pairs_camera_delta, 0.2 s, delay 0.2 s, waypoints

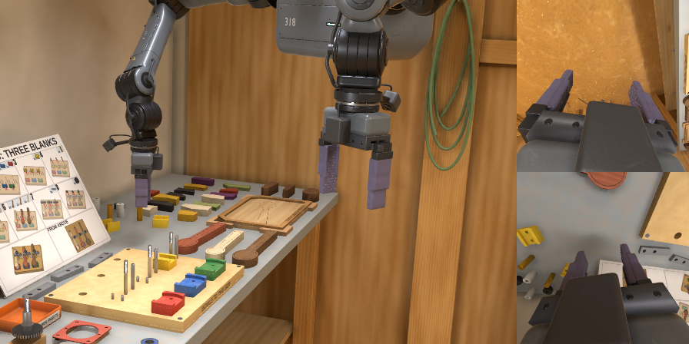R -286 67 1848, -4 98 21, 3 21 -98, 56. L 138 30 1106, -4 98 22, -59 -20 78, 94. Base. Camera 1456, 4 -98 -22

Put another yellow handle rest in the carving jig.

R: position x=-42 y=-2 z=+54 rotation rx=-0.8 ry=+17.5 rz=+3.8 | base forward=+0 left=+0 turn_left=+0.0
